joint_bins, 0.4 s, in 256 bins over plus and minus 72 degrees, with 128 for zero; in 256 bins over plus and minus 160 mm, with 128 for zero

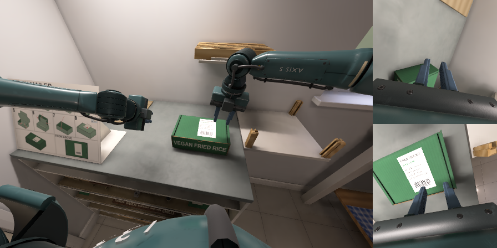R joints 110 18 -105 83 -74 78 -111, 515 -38 154, 11 7 -99, -10 -99 -8, 36. L joints 129 60 -134 131 -131 58 -4, 489 249 142, 72 1 -69, 69 2 72, 22. Torso joints 392. Base. Head 12 40. Camera 113 17 450, 75 16 -64, 20 -98 0

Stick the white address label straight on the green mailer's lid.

132 154 130 144 127 123 138 83 128 128 128 128 128 128 128 51 128 128 128 128 128 128
